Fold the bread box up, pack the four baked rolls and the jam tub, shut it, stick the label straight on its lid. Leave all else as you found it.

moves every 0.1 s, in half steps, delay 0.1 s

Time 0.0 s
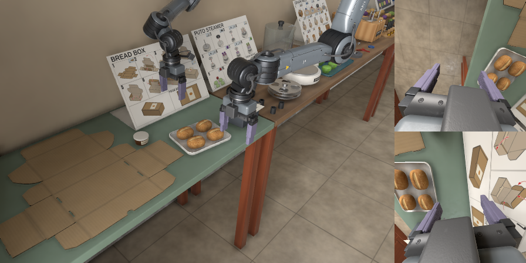C533 R475650540500600500427500568094e488571612 L532646463500600500427500568094e611586507

hold
E510504
E535514
E568528
E597540
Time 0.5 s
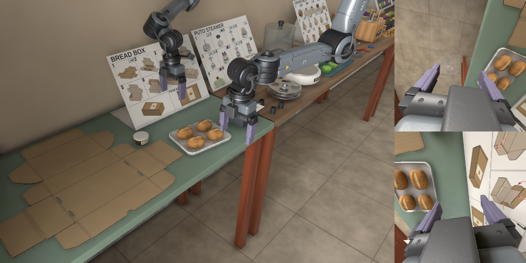C533 R475650540500600500427500569094e488571612 L532646463500600500427500568094e611586507

E614546
E612546
E593538
E559524
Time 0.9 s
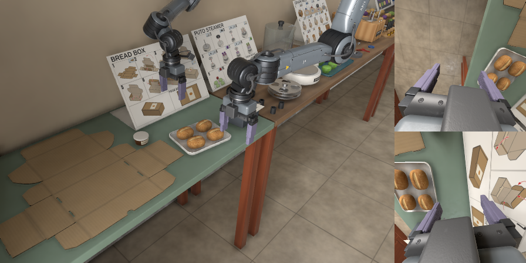C533 R475650540500600500427500568094e488571612 L532646463500600500427500568094e611586507

hold
hold
hold
hold
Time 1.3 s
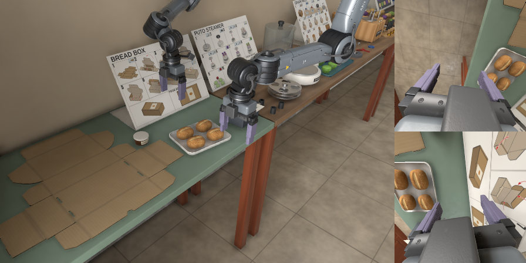C533 R475650540500600500427500568094e488571612 L532646463500600500427500568094e611586507

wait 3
B504506498
B511515494
B514520492
B511516494
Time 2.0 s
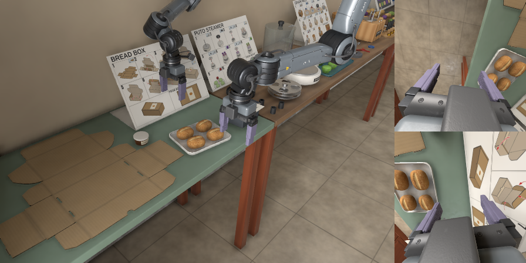C533 R476650539500600500428500569094e489571609 L532646461500600500428500569094e611586503

hold
hold
hold
hold
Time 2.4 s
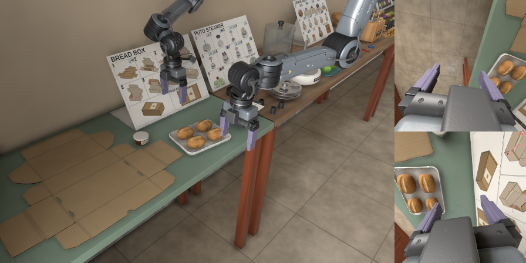C533 R476650534500600500428500570094e491571605 L532646456500600500428500570094e612586498

hold
hold
hold
hold
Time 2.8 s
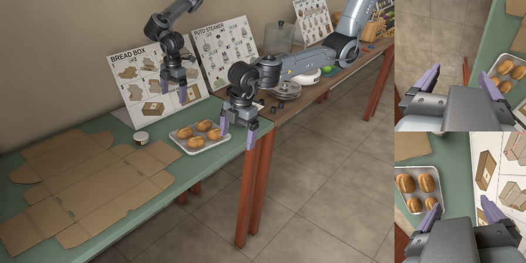C533 R476650534500600500428500570094e491571605 L532646456500600500428500570094e612586498

R469512460493492502496e475486483
R438522423485482505500e466480460
R423522407482480505500
R427524408482478505500
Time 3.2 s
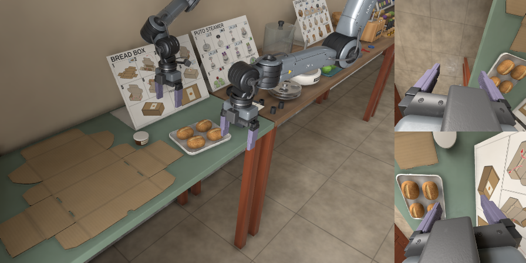C533 R470653526499600495424502565094e487569601 L532646456500600500428500570094e612586498

R427526408480478506500
R427524408480480506496
R429522409480480506500
R433520416483482506496
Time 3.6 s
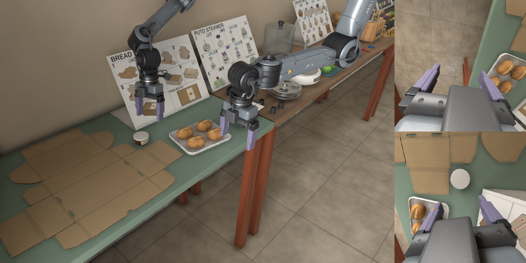C533 R454658506497598481414508551086e483566585 L532646456500600500428500570094e612586498

R457512446490488505500
R484504479494496503496
hold
hold
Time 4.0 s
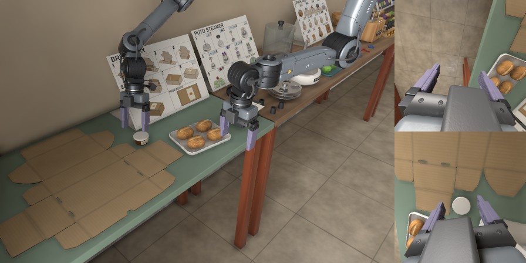C533 R444661494497596473410509542078e482562571 L531646456500600500428500570094e612586498

R513508509500500500500
R526520519
R522542518
R506560505
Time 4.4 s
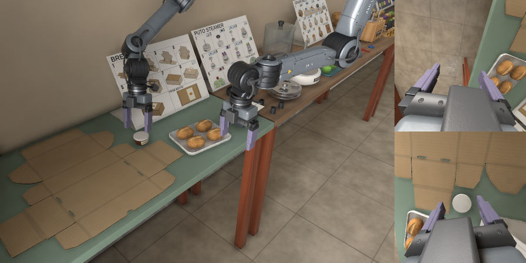C533 R447663496497596473410509543078e483564575 L532646456500600500428500570094e612586498

R498560496
R500552497
R500530503
hold
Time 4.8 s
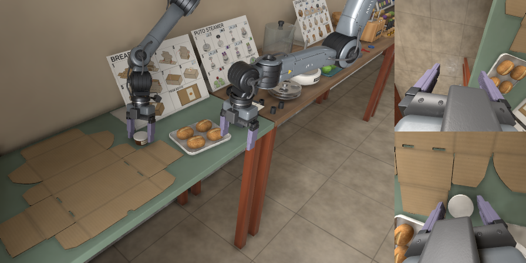C533 R448676497497596473410509542078e488564563 L532646456500600500428500570094e612586498

R502506504
hold
R501500499
hold
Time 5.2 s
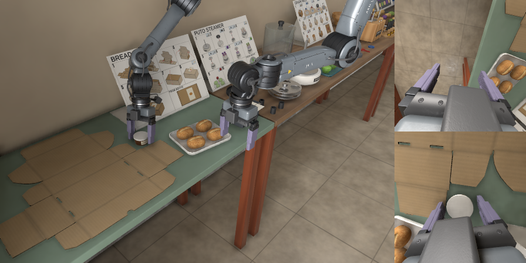C533 R448676497496596473410508543078e488564563 L532646456500600500428500570094e612586498

hold
R501496496
R500494494499500499496
R498496496
R499498499499500499500
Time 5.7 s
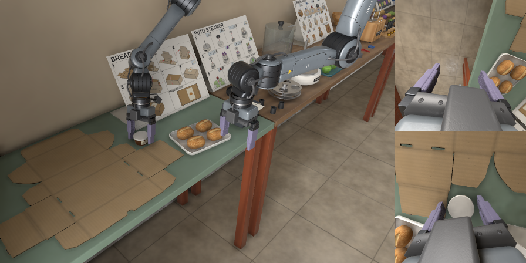C533 R448676496497596473410509543078e488564563 L532646456500600500428500570094e612586498

R500500500499498499496
R500500500
R500500500500500500496
hold
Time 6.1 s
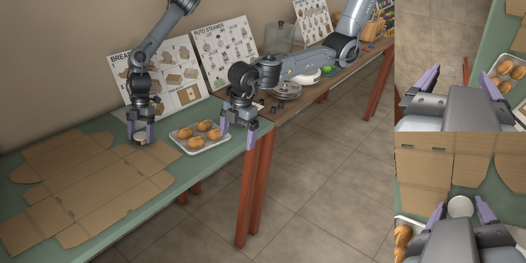C533 R448675496497596472410510542066e488563562 L532646456500600500428500570094e612586498

R500500500500500500496
R500500500
R500500500500500500496
hold
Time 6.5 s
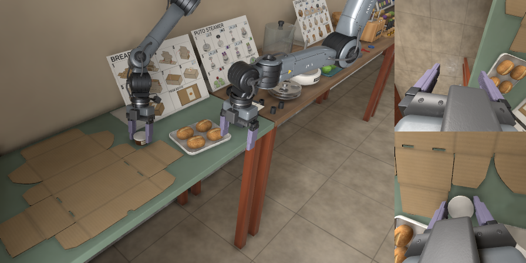C533 R448675496497596472410510542058e488563562 L532646456500600500428500570094e612586498

R500500500500500500496
hold
R500500500500500500496
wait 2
R497494497
R487466488
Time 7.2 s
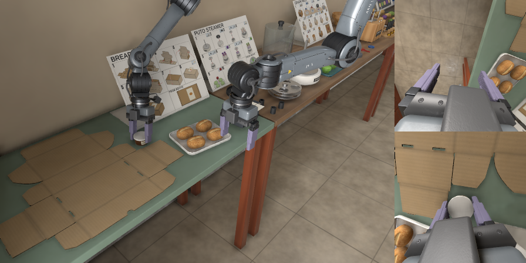C533 R448676496498596472410510542056e488563562 L532646456500600500428500570094e612586498

R478440477
R482454484
R494484495
hold
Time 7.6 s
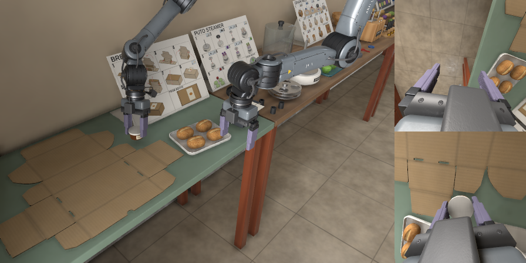C533 R444667493497596472410510542056e484562565 L531646456500600500428500570094e612586498

hold
hold
hold
R519500521501516499500
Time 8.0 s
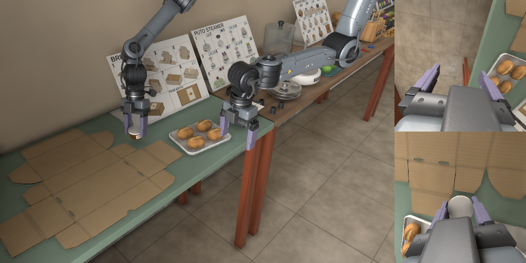C533 R444667493497596472410510542056e484562565 L532646456500600500428500570094e612586498

R538500541501532499500
R547504555500536500500
R553502560500544500500
R562498568500552500500
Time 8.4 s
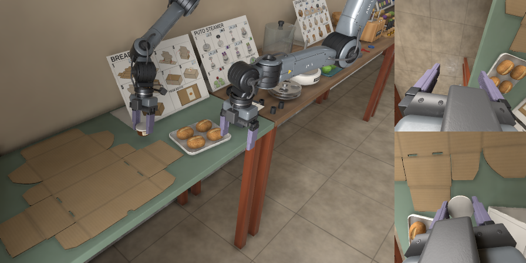C533 R451667501493596474419510558056e487569581 L532646457500600500428500570094e612586498

R569500575500556500500
R569502578500556500500e549520594
R568504577500554500500e547512585
R566508572500550500500
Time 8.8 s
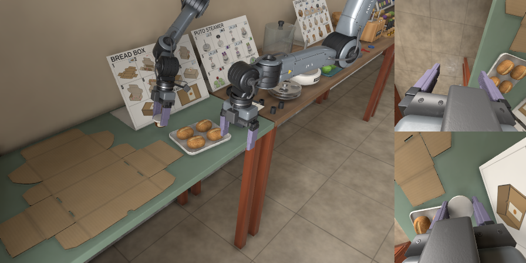C533 R466667517483596479450510586056e498576604 L532646456500600500428500570094e612586498

R556516560500540500500
R543524545500530500500
R522532526500518500500
R507538510500508500515
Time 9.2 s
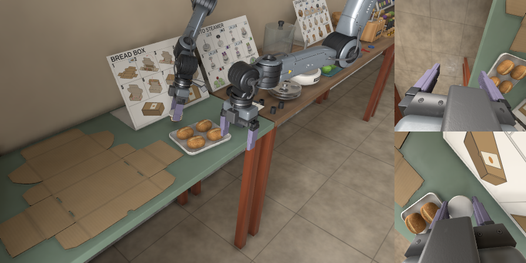C533 R478670530477596486480510597056e507577617 L532646456500600500428500570094e612586498

R500526500
hold
hold
hold
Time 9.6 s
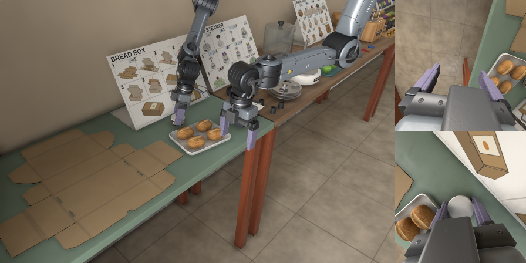C533 R479675531477596486483510598056e508578615 L532646456500600500428500570094e612586498

hold
R500496500
R498474496
R497448492
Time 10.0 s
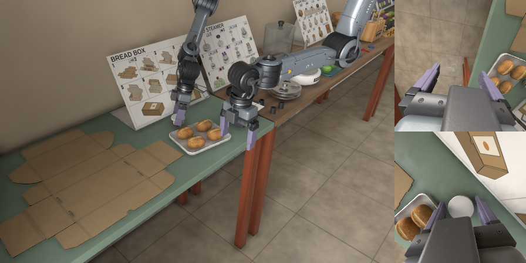C533 R479675531477596486483510598071e508578616 L532646456500600500428500570094e612586498

R497434489e498496511
R497436489
R495460493
R499488499
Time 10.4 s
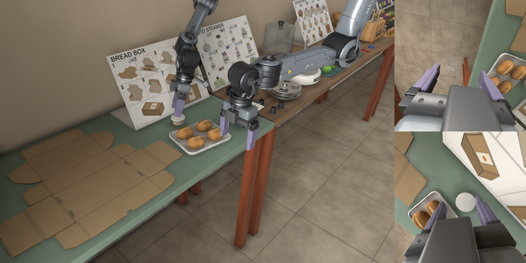C533 R478662529476596486483510598071e508577618 L532646456500600500428500570094e612586498

R500500500
hold
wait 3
R501500499
hold
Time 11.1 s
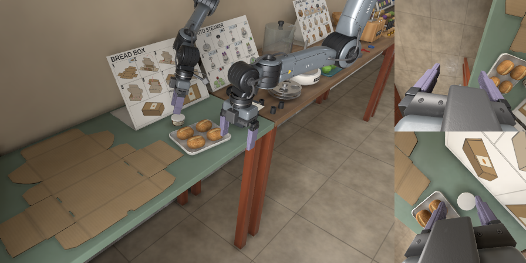C533 R478660529477596486483510598071e508577618 L532646456500600500428500570094e612586498

hold
hold
L497500500
L481498494496504504500
L451492485491514513500
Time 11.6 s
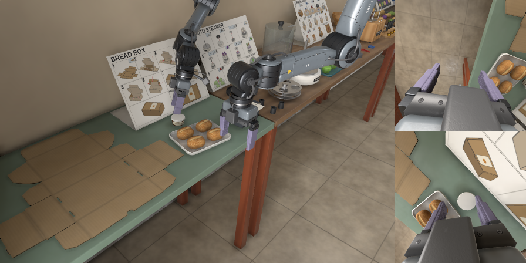C533 R478660529477596486483510598071e508577618 L531646456500600500429500570094e612586498

L416484476487522523500
L382472475483530530500
L355458480479538538500e449478461
L337444488479544543500e443472455
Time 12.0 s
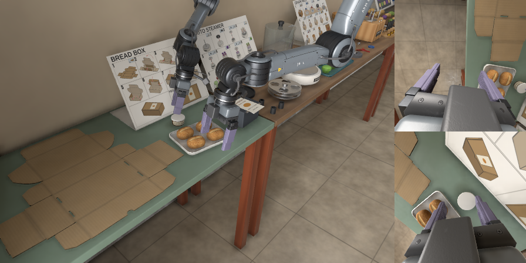C533 R478660529477596486483510598071e508577618 L510642451480597490444497583094e605584494

L332430499481548547500e439468457
L335420519482550549500e440466458
L351414534486550547500e443462461
L374414542490548543500e448460465
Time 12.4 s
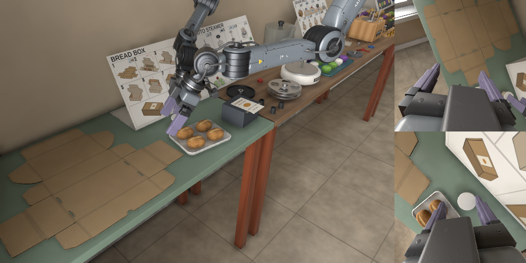C533 R478660529477596486483510598071e508577618 L474626453444583491479497598094e592577484

L400420546494542538500e456462471
L427432544497534530500e465466476
L452450534498526523500e475474483
L472470521499516513500e485484489
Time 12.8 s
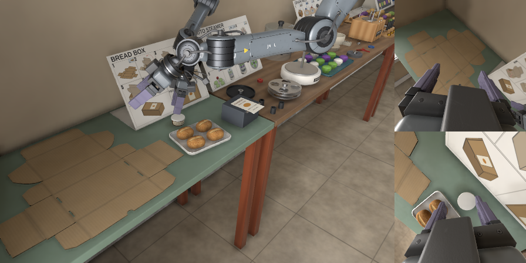C533 R478660529477596486483510598071e508577618 L453610462425566507508500600094e582568477

L490488510500508506500
hold
hold
hold
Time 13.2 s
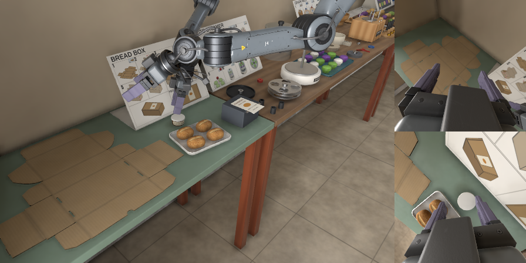C533 R478660529477596486483510598071e508577618 L451607464423562511514500599094e580566476

R471468470500516494509
R443434441498534487500
R432422429495540485500
R435424435497538483500
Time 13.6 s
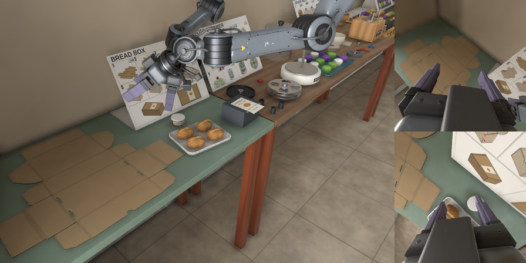C533 R470651520480597488500512599071e513582609 L451607464423562511514500599094e580566476

R435424437498538485500
R435424435498540485500 L499500499
R435424435498540485500
R435422432498538485500
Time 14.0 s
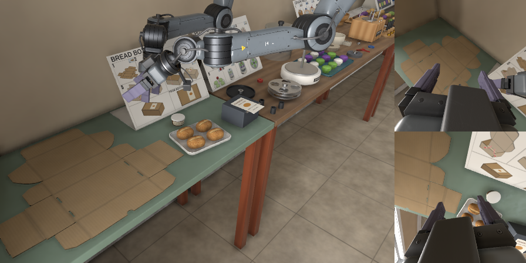C533 R456634506490599490531513594080e519584579 L451607464423562511514500599094e580566476

R435420432497538486500 L500500500501498499500
R434422433497538486500 L500500500
R434422433498538485500 L500500500500500500500
R440428439498536487500
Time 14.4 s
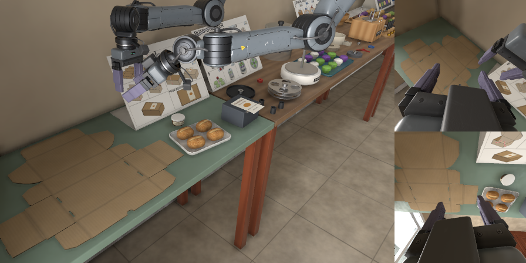C533 R441617491499599489558509581080e508574557 L451607464423563510513500599094e579566476

R465454462498522493500
R490486490
hold
R500502500
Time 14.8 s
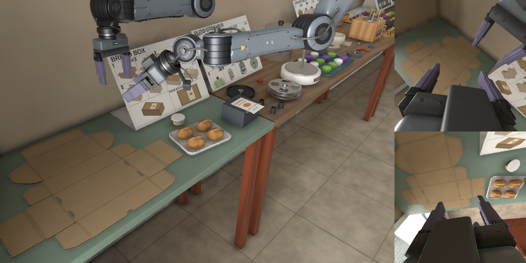C533 R435609485503599489569506572080e499564549 L451607464423563510513500599094e579566476

hold
R500506500 L500506500
R501514501e497512500 L501514501e500514500
R500524500e497524497 L501524501e500528500
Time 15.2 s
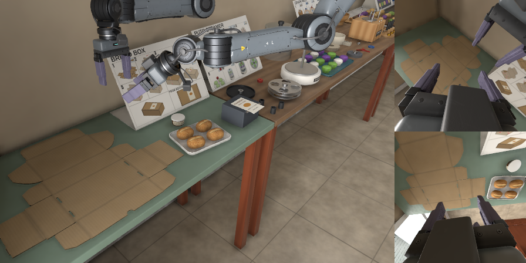C533 R435610484502599489569507572080e499564549 L451608464423563510513500599094e579566476

R500532500e499536499 L500534500e500536500
R500540500e500540500 L500540500e499538501
R500548500e500542503 L500546500e499540501
R500550500e497542503 L500550500e500540500
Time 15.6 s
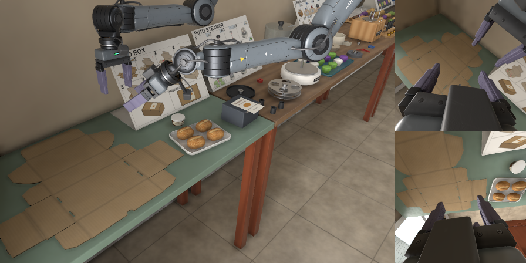C533 R435618484502599489569507573080e499571549 L451616464423563510513500599094e579573476

R500544500e499542501 L500544500e500540500
R500538500e500540500 L500538500e500540500
R500538500e500540500 L500538500e500538500
R500540500e500540500 L500542500e500538500
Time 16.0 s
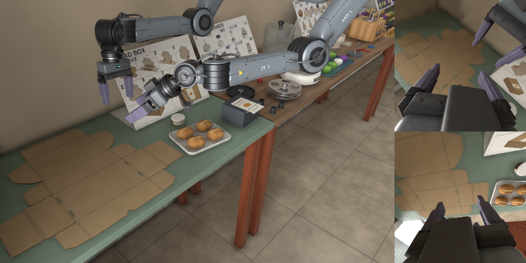C533 R435628485502599489569507572080e499580549 L451626464423563510513500599094e579582476

R500540500e500540500 L500538500e500538500
R500536500e500538500 L500536500e500538500
R500536500e500538500 L500536500e500538500
R501538499e500538500 L500540500e500538500
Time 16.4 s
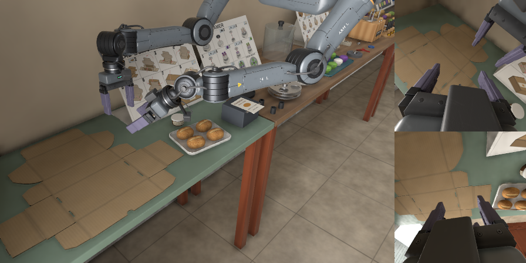C533 R435637485502599489569507573080e499589549 L451635464423563510513500599094e579591476

R501540499e500538500 L500538500e500538500
R500538500e500538500 L500536500e500538500
R499534501e500538500 L500536500e500538500
R500536500e500538500 L500538500e500538500
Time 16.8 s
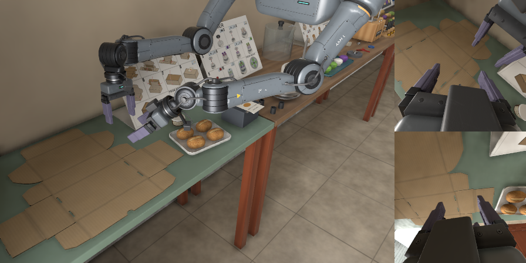C533 R435645485502599489569507573080e499597549 L451643464423563510513500599094e579599476

R500538500e500538500 L500536500e500538500
R500538500e500538500 L500538500e500538500
R500538500e500538500 L500538500e500538500
R500538500e500538500 L500538500e500538500
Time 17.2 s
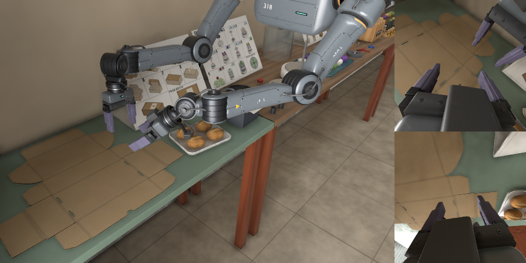C533 R435654485502599489569507573080e499606549 L451652464423563510513500599094e579608476

R500538500e500538500 L500538500e500538500
R500536500e500538500 L500538500e500538500
R500538500e500538500 L500538500e500538500
R500536500e500538500 L500536500e500538500
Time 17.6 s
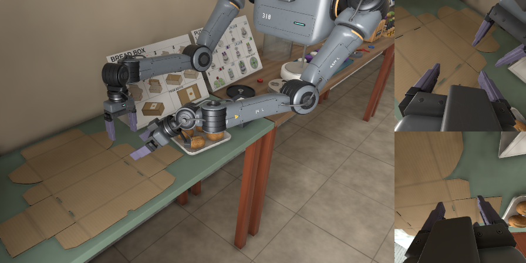C533 R435662485502599489569507573080e499614549 L451660464423563510513500599094e579616476

R500532500e500538497 L500530500e500538500
R500522500e501534496 L500522500e500536500
R499512499e500520497 L500512500e500520500
Re500504500
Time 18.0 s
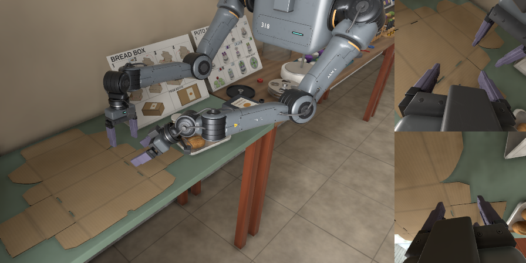C533 R435668485502599488568507573080e499622549 L451666464423563510513500599094e579625476

R500500500
hold
hold
hold
